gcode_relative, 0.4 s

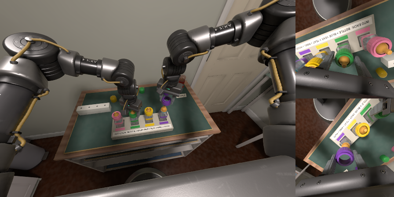R 463 -162 232, 0 0 -100, 54 84 0, 50. L 463 31 147, 1 0 -100, 53 85 0, 63. Base. Camera 128 -10 643, 66 -9 -75, -14 -99 0

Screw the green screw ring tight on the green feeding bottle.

T1 G91 G1 X1.3 Y2.7 Z-43.9 A0.1 B-0.1 C0.9 S44.6
